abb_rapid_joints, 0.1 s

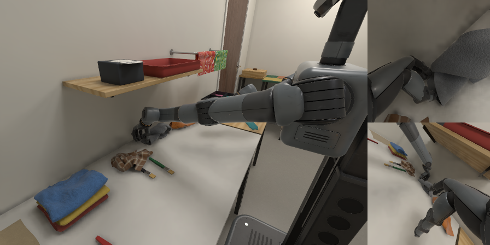R joints -16 89 -21 142 13 -20 55, 441 -184 930, 27 19 -94, 77 54 33, 96, tips 17 -13 122, 29 106 123, 6 107 124, -18 107 121. L joints 72 9 -83 20 76 -35 25, 789 98 799, -2 0 -100, -99 15 2, 44, tips 17 -17 123, 26 -77 125, 6 -77 125, -15 -77 121. Torso joints 646. Base. Camera 161 689 1317, 46 -77 -43, -85 -52 2
T_ROB_R: MoveAbsJ [-15.9,88.8,-20.6,142.1,12.8,-20.5,55.4], vmax, fine, tool0;
T_ROB_R: g_MoveTo 96.0;
T_ROB_R: Set_thumb [17.1,-13.2,121.8];
T_ROB_R: Set_index [29.1,106.2,123.4];
T_ROB_R: Set_middle [5.6,107.1,124.2];
T_ROB_R: Set_ring [-18.0,107.1,121.2];
T_ROB_L: MoveAbsJ [72.0,9.3,-83.2,20.0,75.8,-34.9,25.1], vmax, fine, tool0;
T_ROB_L: g_MoveTo 43.8;
T_ROB_L: Set_thumb [16.6,-16.7,123.4];
T_ROB_L: Set_index [26.2,-76.7,124.9];
T_ROB_L: Set_middle [5.6,-77.3,124.9];
T_ROB_L: Set_ring [-15.3,-77.3,120.5];
Set_torso [646.0];
Set_base [0.0,0.0,0.0];

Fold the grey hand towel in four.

T_ROB_R: MoveAbsJ [-15.7,88.8,-20.7,142.0,12.9,-20.5,55.3], vmax, fine, tool0;
T_ROB_R: Set_thumb [17.2,-13.2,121.3];
T_ROB_R: Set_index [28.6,106.3,123.6];
T_ROB_R: Set_middle [5.6,106.9,124.2];
T_ROB_R: Set_ring [-17.5,106.5,120.6];
T_ROB_L: MoveAbsJ [71.9,9.5,-83.9,20.2,76.5,-34.7,25.2], vmax, fine, tool0;
T_ROB_L: g_MoveTo 44.2;
T_ROB_L: Set_thumb [17.3,-16.4,124.2];
T_ROB_L: Set_index [26.3,-76.6,125.0];
T_ROB_L: Set_middle [5.6,-77.2,125.1];
T_ROB_L: Set_ring [-15.4,-77.3,120.5];
Set_base [0.2,0.0,0.0];
